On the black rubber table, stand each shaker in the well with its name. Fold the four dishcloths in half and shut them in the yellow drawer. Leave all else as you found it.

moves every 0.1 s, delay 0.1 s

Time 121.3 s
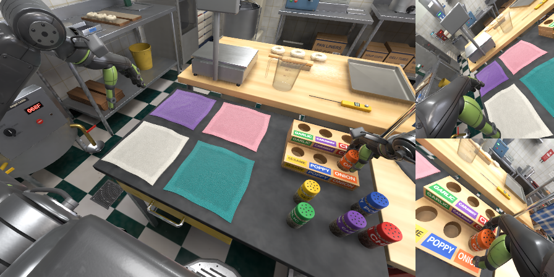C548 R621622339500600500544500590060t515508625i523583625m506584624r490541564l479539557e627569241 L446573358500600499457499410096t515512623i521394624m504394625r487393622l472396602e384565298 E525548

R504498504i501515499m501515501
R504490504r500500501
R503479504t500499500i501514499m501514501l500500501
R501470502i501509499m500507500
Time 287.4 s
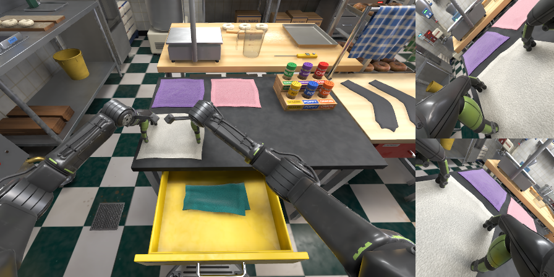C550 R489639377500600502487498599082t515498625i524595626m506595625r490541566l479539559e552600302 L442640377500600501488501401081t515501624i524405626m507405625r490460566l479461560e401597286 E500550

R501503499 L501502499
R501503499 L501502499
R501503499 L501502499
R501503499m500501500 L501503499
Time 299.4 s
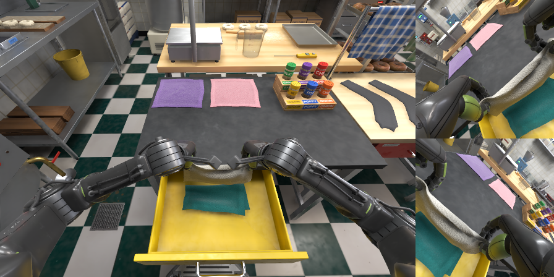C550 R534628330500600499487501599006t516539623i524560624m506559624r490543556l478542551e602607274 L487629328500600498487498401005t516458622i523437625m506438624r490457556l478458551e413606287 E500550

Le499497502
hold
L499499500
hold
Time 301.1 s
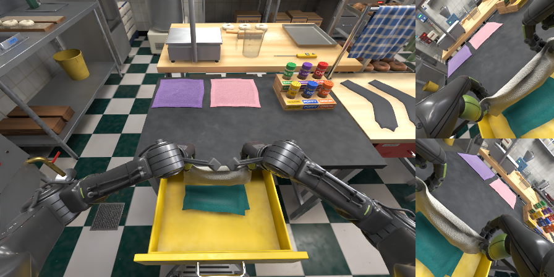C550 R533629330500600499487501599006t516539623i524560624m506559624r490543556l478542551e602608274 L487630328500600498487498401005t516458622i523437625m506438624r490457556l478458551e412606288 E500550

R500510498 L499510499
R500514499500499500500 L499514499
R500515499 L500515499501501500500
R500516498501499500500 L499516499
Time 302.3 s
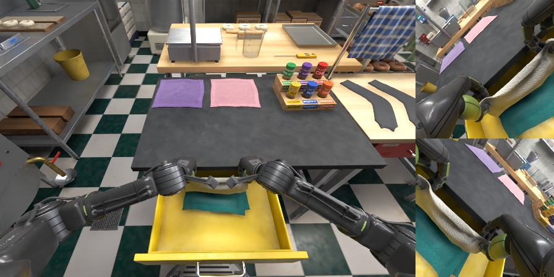C550 R533648328500600500483500599006t516539623i523560624m506559624r490543556l478542551e604611266 L487647327500600501485501401005t516458622i523437625m506439624r490457556l478458551e410611279 E500550

R500510489 L498514490e497502494
R500509487 L499511487
R500507486 L500509485
R500506484t501512496i500495499m500495499 L500507484t501488496i499508498m500507497
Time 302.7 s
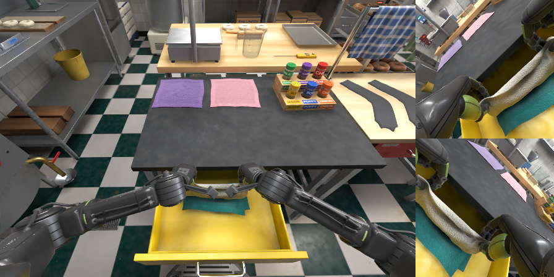C550 R533653323500600500483500599006t516539623i523560624m506559624r490543556l478542551e605612260 L487653321500600501485501401005t516458622i523437625m506439625r490457556l478458551e409613275 E500550

R500506483t500507498i500498500m500498500 L500507484t500495498i500504499m500504498
R500507484 L499507484t500497499i500503499m500503499
R500507485501500500500i500496499m500497499 L499507484500501500500i500504499m500504499
R500508485501499500500 L500508485501501500500
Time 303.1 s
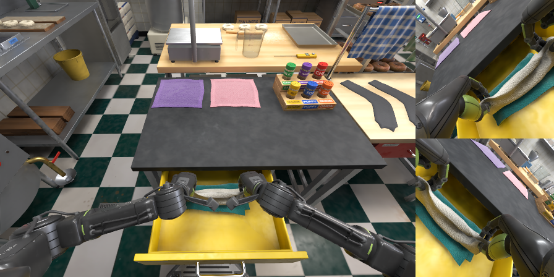C550 R534656317500600500484500599008t516538624i523561625m506559624r490543556l478542551e606613256 L486656315500600501485501401006t516458622i524437625m506438625r490457556l478458551e408615271 E500550

R500508485502499500500 L500508485502501500500
R500508485 L500508485502501499500
R500508485502499500500 L500508485502501499500
R500508485502499500500 L499509485502500500500
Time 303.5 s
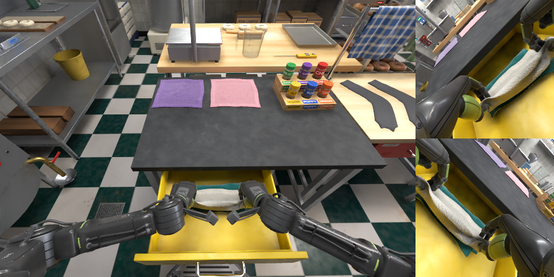C550 R534660311500600503483497598008t516538624i524561625m507559624r490543556l478542551e608613250 L487660309500600503484503401006t517459622i524437625m507438625r490457556l478458551e406616266 E500550

R500508485 L500509485502500500500e498502492
R500509486501500501500 L500509485
R500509486 L500509487501501500500
R500509486501500500500e503499492 L500510487
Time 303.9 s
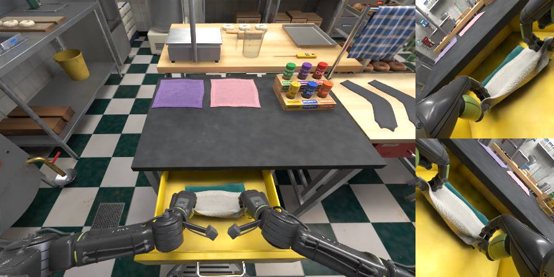C550 R534664305499600505482495598008t516538624i524561625m507559625r490543556l478542551e609612244 L487664303500600505484505402006t517459622i524437625m507438625r490457556l478458551e406617263 E500550

R500510487 L499510486
R500510488 L499509487
R500508488 L500508489
R500506490 L500507491
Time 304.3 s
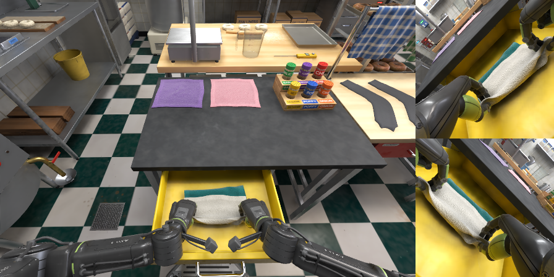C550 R534668299499600505482495598008t516538624i524561625m507559625r490543556l478542551e609612241 L487669297500600506483506402006t517459622i524437625m507438625r490457556l478458551e405618259 E500550

R500505492 L500506492
R500503496 L499503496
hold
hold
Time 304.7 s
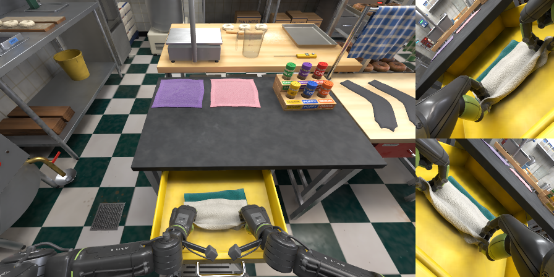C550 R534670297499600505482495598008t516538624i524561625m507559625r490543556l478542551e609612240 L487671295501600506483506402006t517459622i524437625m507438625r490457556l478458551e405619258 E500550

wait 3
R500500501
L500500501
hold
hold
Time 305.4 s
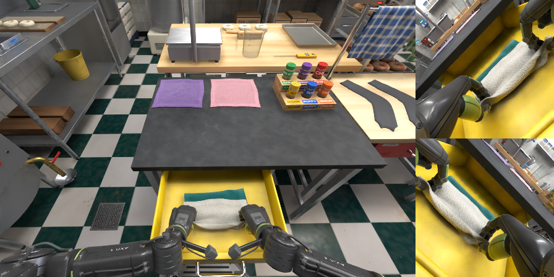C550 R534670297499600505482495598008t516538624i524561625m507559625r490543556l478542551e609612240 L487671295500600506483506402006t517459622i524437625m507438625r490457556l478458551e405619258 E500550

hold
R500498499t500507498i499497499r500500501 L500498499t499497499r500500501
R499497499t499500499i500501500m500501500r500499502l501498502 L500497498t499504501i499500500m500500499r500500503l501502503
R499496499t499489501i500508501m500509501r500498505l500499504 L500496497t498515502i500494500m500493500r500502508l501502506
R499496499t499491501i500505501m500506501r500498508l500498505 L499496498i500496500m500495500r500501506l501502507
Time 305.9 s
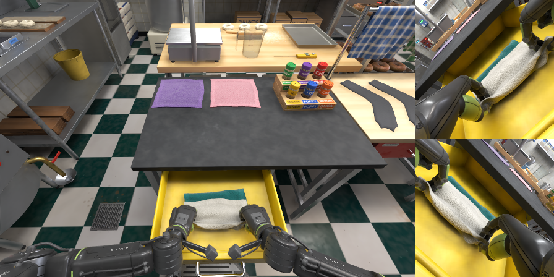C550 R534669297499600505482495598010t516536624i524562625m507561625r490542558l479540552e609612240 L487670295500600506483506402009t516462623i523437625m507438625r490458558l478459553e405619257 E500550

R500496499t499484500i500510500m500511500r500499507 L499496499500500499500t499517501i500491500m500490500r500501503
R500496499t500494500i500503500m500504500l500500502 L499496499t500507500i500496500m500496500r500500502l500501503
R501496499t500492500i500507500m500507500r500500502l501500502 L499496499t500507500i500494500m500493500r500500502
R501496499i500504500 L499496499t500504500i500496500r500500502
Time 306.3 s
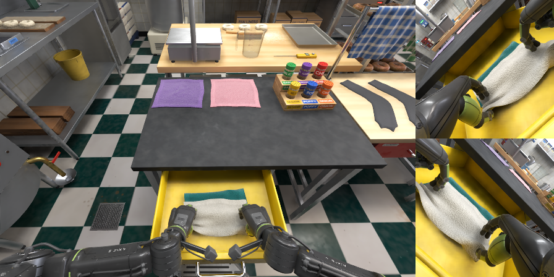C550 R534668296499600505482495598033t515523624i524571626m507571625r490540565l478539557e610612240 L486668294501600506483506402034t515478624i523429625m507429625r490459564l479461559e405619257 E500550

R501496499t500494500i500506500m500506500l500500502 L499495499t500505500i500495500m500495500
R500495499l500500502 L499495499t500505500i500495500m500496500r500501501
R500495500t500496500i500504500m500504500 L499496500t500504500i500496500m500496500
R500496500t500497500 L499497500
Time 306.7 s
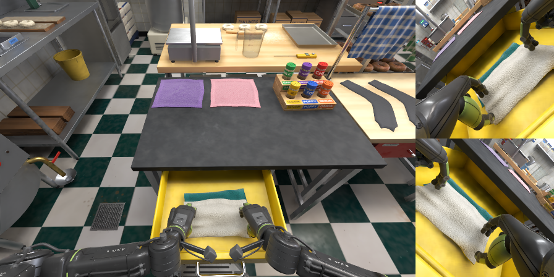C550 R534666296499600505482495598045t515517624i524577626m507577625r490540566l479539559e610611240 L486667294501600506483506402046t515484624i524423625m507423625r490460566l479461560e404618257 E500550

L499497500
hold
hold
hold
